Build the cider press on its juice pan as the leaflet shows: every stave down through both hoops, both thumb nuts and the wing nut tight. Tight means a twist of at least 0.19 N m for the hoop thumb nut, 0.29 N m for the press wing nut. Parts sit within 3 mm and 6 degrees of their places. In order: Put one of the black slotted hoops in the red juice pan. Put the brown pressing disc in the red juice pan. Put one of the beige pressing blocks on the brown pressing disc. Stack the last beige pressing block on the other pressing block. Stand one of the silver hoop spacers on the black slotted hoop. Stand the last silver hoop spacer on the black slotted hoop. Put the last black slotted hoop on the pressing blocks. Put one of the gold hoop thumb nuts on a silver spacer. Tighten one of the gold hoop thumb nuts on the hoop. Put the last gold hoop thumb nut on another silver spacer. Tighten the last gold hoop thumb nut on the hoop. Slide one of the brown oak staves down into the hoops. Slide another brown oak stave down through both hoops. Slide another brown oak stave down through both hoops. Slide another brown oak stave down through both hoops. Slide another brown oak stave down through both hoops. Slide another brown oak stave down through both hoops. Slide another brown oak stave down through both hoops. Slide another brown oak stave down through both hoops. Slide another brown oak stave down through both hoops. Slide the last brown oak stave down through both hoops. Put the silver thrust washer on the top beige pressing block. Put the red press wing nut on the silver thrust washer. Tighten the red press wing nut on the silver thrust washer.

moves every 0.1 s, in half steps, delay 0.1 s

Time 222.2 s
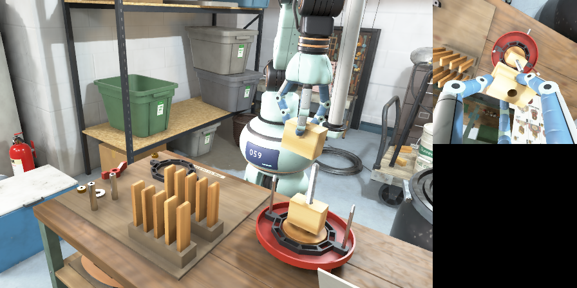C523 R550554413499600500575501434047t500469646i527515649m472515649e556481499

R534524494
R518514497500498500500
hold
hold
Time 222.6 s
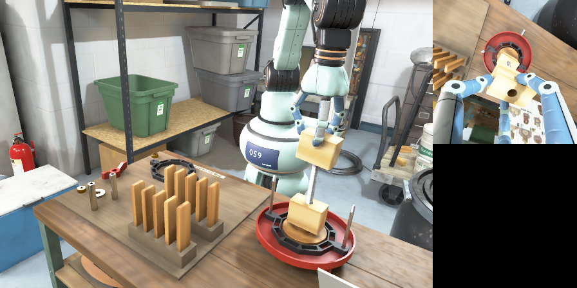C523 R556559412499600500577501437047t500469646i527515649m472515649e559482497

hold
hold
R498510502494500494500
R498520504489500487500
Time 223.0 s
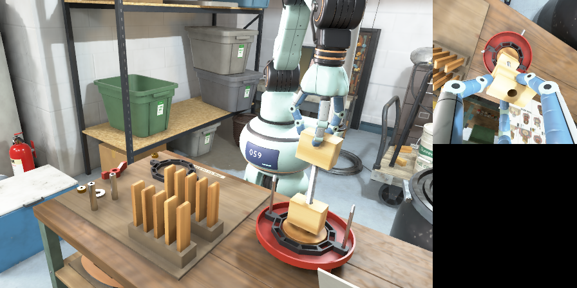C523 R556559412500600500577500437047t500469646i527515649m472515649e559482497

R498530504
R500540502
R502556500
R500570500
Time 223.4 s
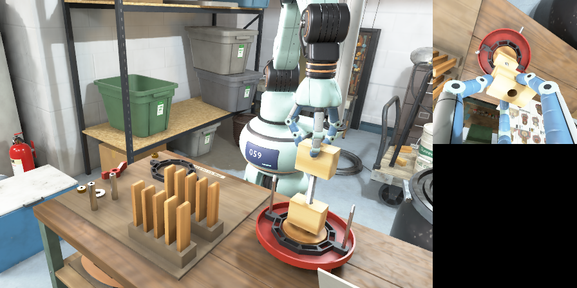C523 R556569412505600495577493437047t500469646i527515649m472515649e557482498

R500576500
R500570500
R500556502
R500538500
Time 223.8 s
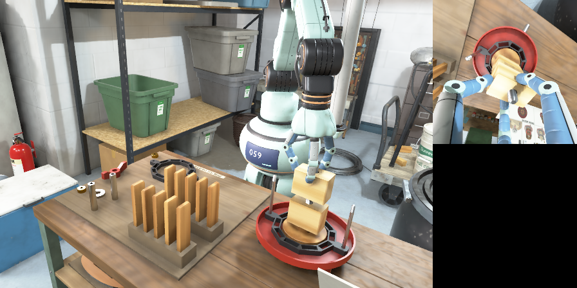C523 R556583412505600496577493437047t500469646i527515649m472515649e557484494

R500518500
hold
hold
hold
R500500500t500498501i490495497m510495497
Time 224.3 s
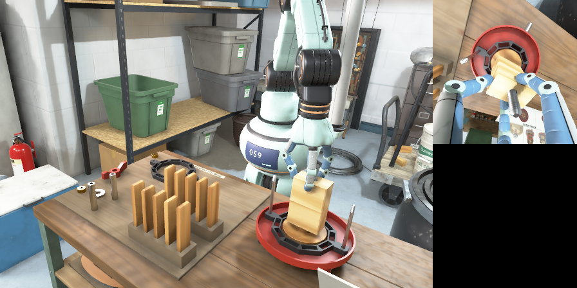C523 R556586412505600495577493437047t500469646i527515649m472515649e557486493

Rt500499500i497498499m503498499
Ri501501500m499501500
Rt500499499i503503500m497503500
R502500500t500496500i504503500m496503500
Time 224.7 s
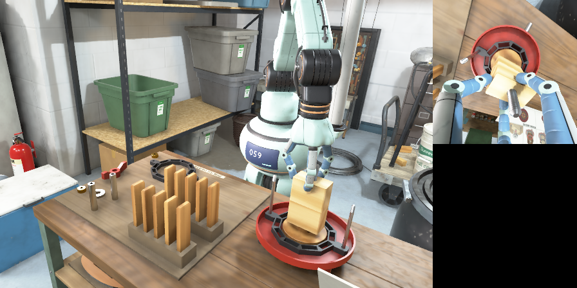C523 R556586412505600495577493437050t500467646i529515649m471515649e557486493

Rt500489500i511507498m490507498
R500500498t500492501i507505498m494505498
R500500498t500498500i503503498m497503498
Rt500501500i499500499m501500499
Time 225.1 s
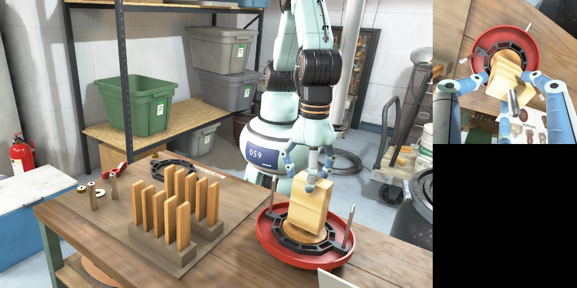C523 R556586412505600495577493437068t500458646i537521648m463521647e557486493

hold
hold
R500476500t500511501i489494500m511494500
R498448500
R492424502500502500500t500512500i489493500m511494500
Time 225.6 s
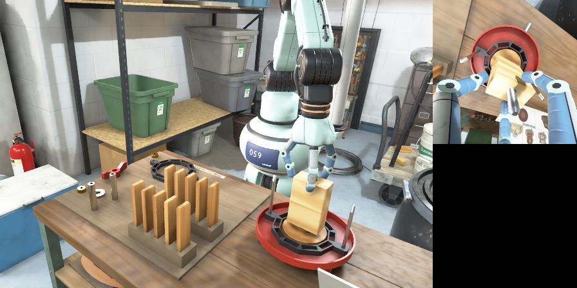C523 R556584412505600495577493437061t500462647i534520647m466519647e557485493

R480414507500504500500t500505498i494496498m506497498
R453430516500508500500t500514495i483490493m517490493
R429460527502512500500t500505499i493496498m506496498
R404492533504518500500t500511496i486492494m514492494
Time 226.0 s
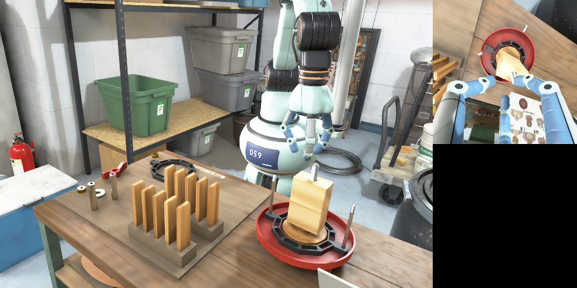C523 R551568414505600495575493434032t500475645i520512645m480512645e555481500

R390516539504520500500t500498502i501501502m499501502
R382528542502520500500t500495503i508505504m493504504
R382528542502522502500
R382526542502522502500
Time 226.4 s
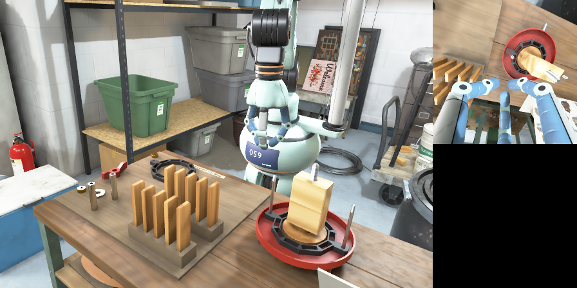C523 R528569421505600496565494424022t500479645i515509644m485509644e547480503

R384526540502520502500
R384528540504520502500i501500500
R382528542504522502500
R382528542502522502500
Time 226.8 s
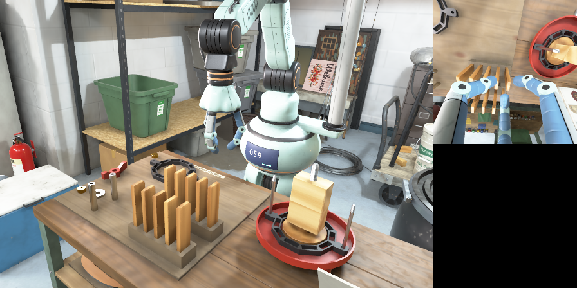C523 R501575430504600497552496415033t500475647i521513647m479512647e536482504

R382528542502522502500
R382528542502520504500
R382528542502520504500
R384526540502522502500
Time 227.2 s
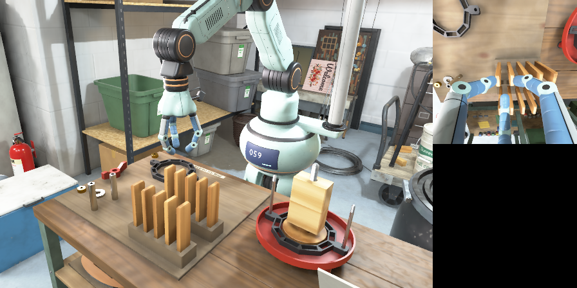C523 R472582440502600498536498407033t500475647i522512647m479512647e520490504

R382530542502522502500
R386536538502518504500
R388546535502516504500
R403556527500512502500
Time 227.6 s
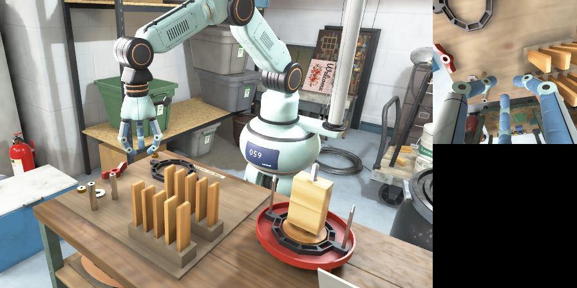C523 R446589449501600500521500402033t500475647i522512647m479512647e505503504

R415564520
R441554511500502502500
R464538504
R484520501
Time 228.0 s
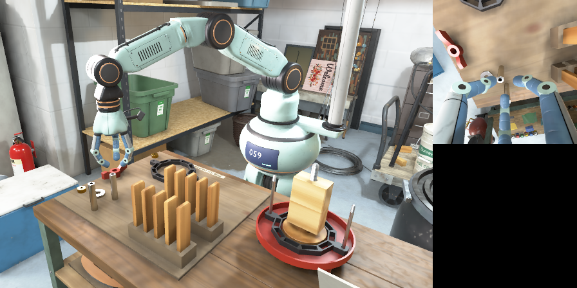C523 R430601452501600500517500401033t500475647i522512647m479512647e497516503

R496506500
hold
hold
R502522500
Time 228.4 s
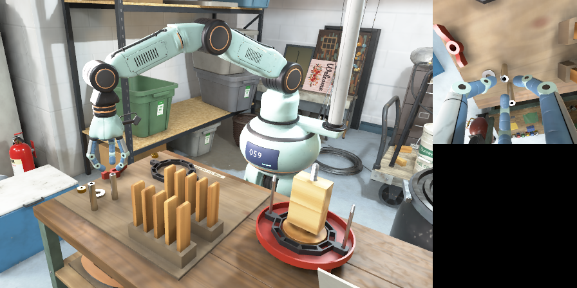C523 R428603453500600500517500401033t500475647i522512647m479512647e495518503

R502544500
R500550500
R500540500500500502500
R500524502
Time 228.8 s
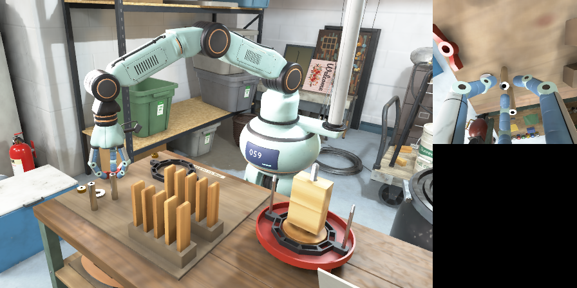C523 R428610453500600500517500401033t500475647i522512647m479512647e494521502

R500508500
hold
hold
Rt500512500i489494500m510494500
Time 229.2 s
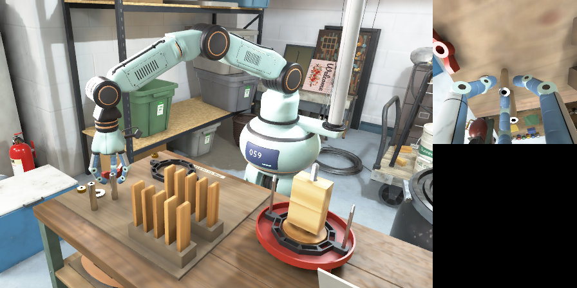C523 R428614453500600500517500401033t500475647i522512647m479512647e494522502

Rt500504498i495498498m504497498
Rt500504500i496498500m504498500
Rt500505500i496497500m505498500
Rt500504501i497498501m503499501
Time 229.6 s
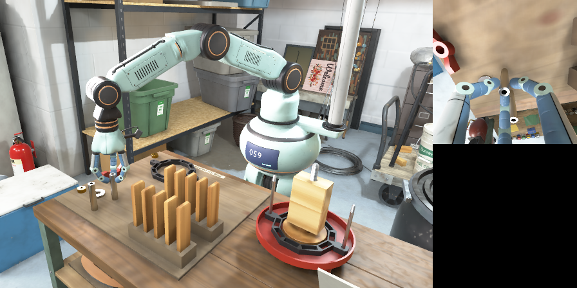C523 R428614453500600500517500401019t500483647i515509647m485509647e494522502

Rt500505500i496497500m504497500
Rt500504498i494497497m505497497
Rt500509495i489493493m511493493
Rt500511494i485492491m515492491
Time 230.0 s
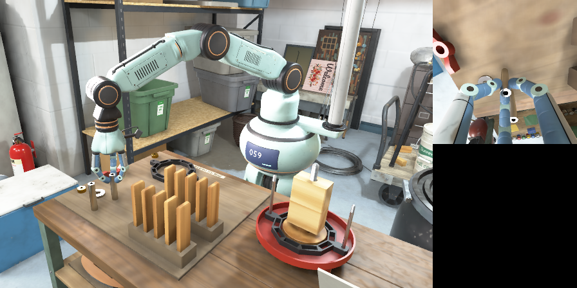C523 R428614453500600500517500401013t500486646i513507646m487507646e494522502

Rt500511494
Rt500511494i485492491m515492491
Ri485491491
hold
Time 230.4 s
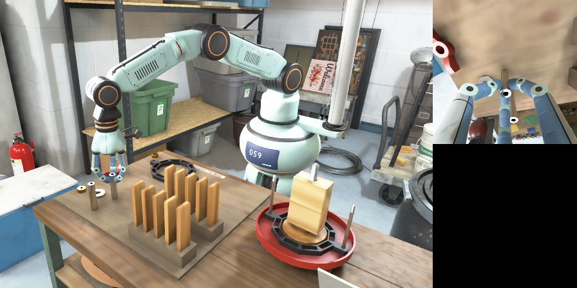C523 R428614453500600500517500401012t500487646i512507646m488507646e494522502

R500486500
R500464500
R504436498
R510410492500498500500
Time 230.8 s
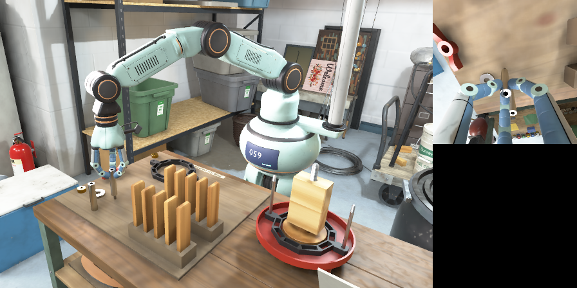C523 R428608453500600500517500401012t500487646i512507646m488507646e495520502

R529402477500490500500
R558418459500480500500
R579442444500474498500
R591458434500468498500
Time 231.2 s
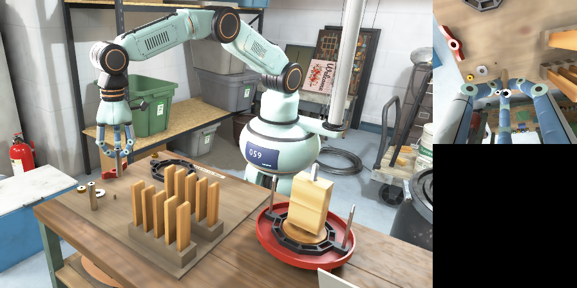C523 R438589446499600499527500404012t500487646i512507646m488507646e501510502

R598466429500466500500
R600468427500466500500
R600470429500466498500
R601470431500466498500
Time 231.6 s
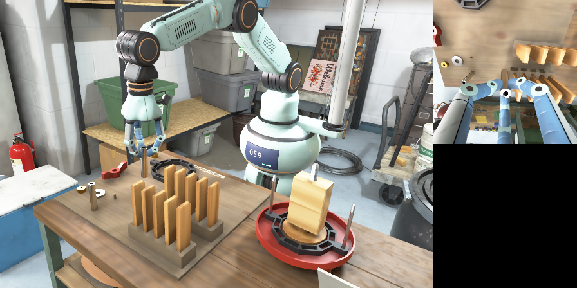C523 R462581429499600499553500415012t500487646i512507646m488507646e516501496

R605470433500466498500
R605472437500466500500m515493492
R607472441500466500500
R611474447500466498500
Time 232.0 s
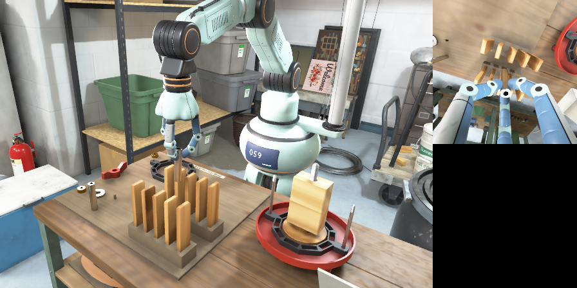C523 R486575416499600500573501432012t500487646i513507646m488507646e528498491

R615476450500464498500
R616478454498464498500
R616480460498466498500
R620480466500466500500
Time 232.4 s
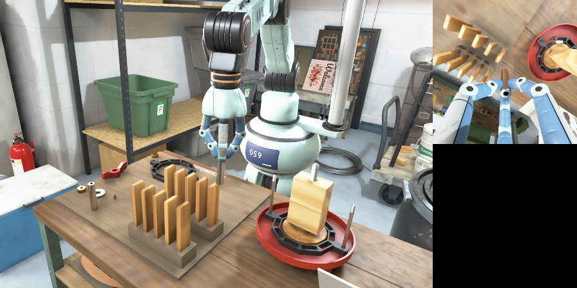C523 R512570406500600499589500454012t500487646i513507646m488507646e539495488

R622482470500466500500
R622484472500466498500
R621486476500466498500
R623486476500464498500
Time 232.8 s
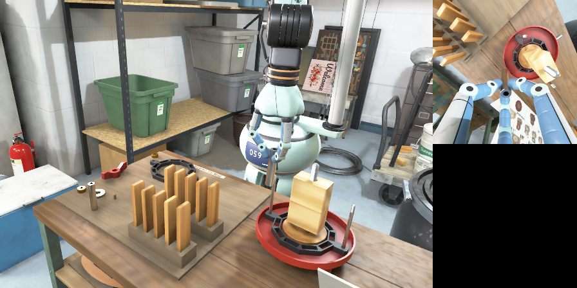C523 R536566401500600499597500476012t500487646i513507646m488507646e548494486

R625486478500464500500
R623490478500468500500
R613500479500472498500
R593516483500480498500
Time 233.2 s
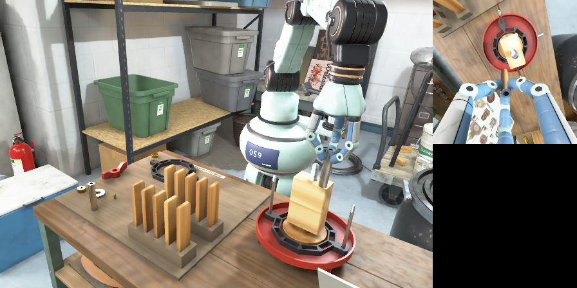C523 R563564396499600499600501501012t500487646i513507646m488507646e560495484

R571528487500488498500
R548530492
R528522495500498500500
hold
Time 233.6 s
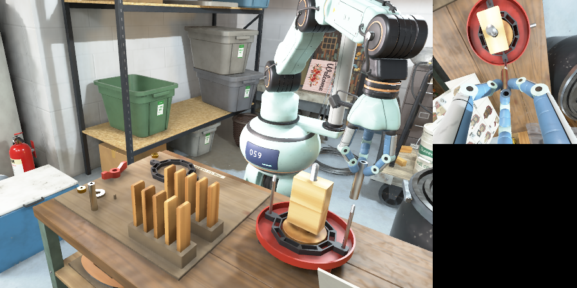C523 R577569394500600500600500509012t500487646i513507646m488507646e568499480

hold
hold
R500500500
R500502500
R498514500502500496500
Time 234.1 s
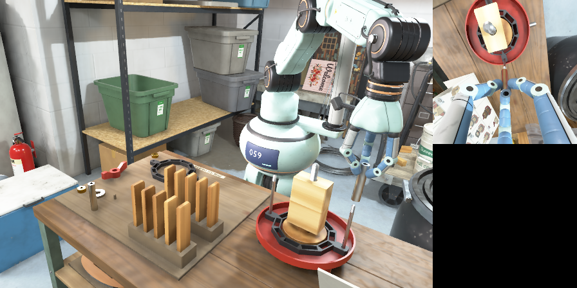C523 R578570394500600500600500509012t500487646i513507646m488507646e568499480

R496524502502500494500
R496530502502500496500
R498536502
R500548500
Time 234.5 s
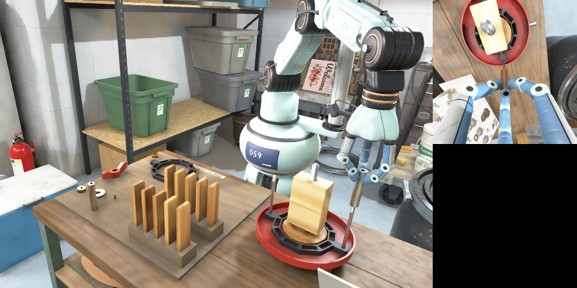C523 R577575394503600501600497509012t500487646i513507646m488507646e568501479

R500560500t500510495i484491490m515493492
R500568500
R500566500
R500564500
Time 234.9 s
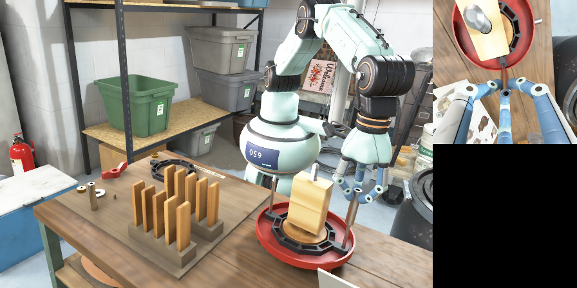C523 R577587394503600502600497509012t500487646i512507646m488507646e567504477

R500562502
R500546500
R500532500
R500516502
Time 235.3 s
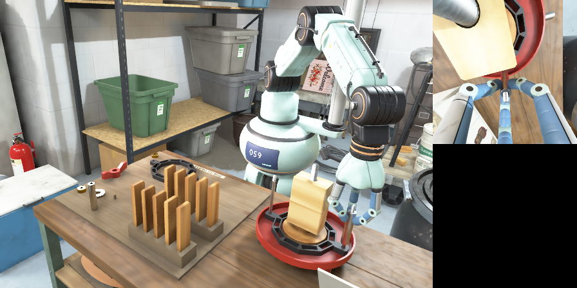C523 R577600394503600502600497509012t500487646i512507646m488507646e568508474

hold
hold
Rt500508496i488493493m512495494
Rt500503499i496498498m504498498
Rt500499500i501501500m499500500
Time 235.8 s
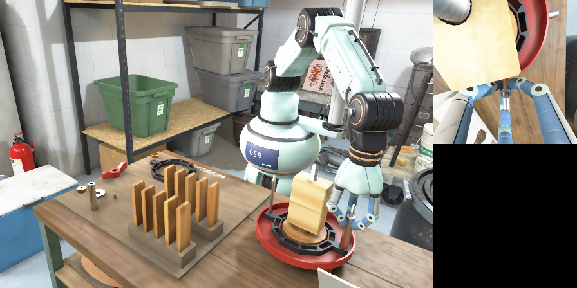C523 R577602394503600502600497509012t500487646i512507646m488507646e568508474

Rt500497500i503502500m497502500
Rt500495500i504502500m496503500
Rt500493500i505503500m495503500
Rt500495500
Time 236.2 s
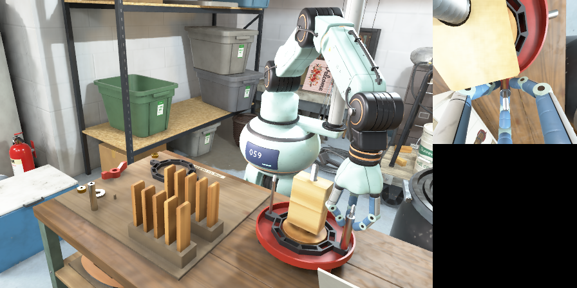C523 R577602395503600502600497509022t500481646i517509646m483510646e568508474

hold
hold
hold
R500476500
R500448498
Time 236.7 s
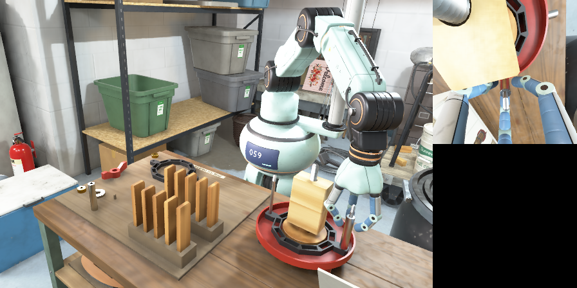C523 R577602394503600502600497509028t500478646i519511646m481511646e568508474

R498418500
R492398502500502500500
R474390507500506502500
R449400514502512502500
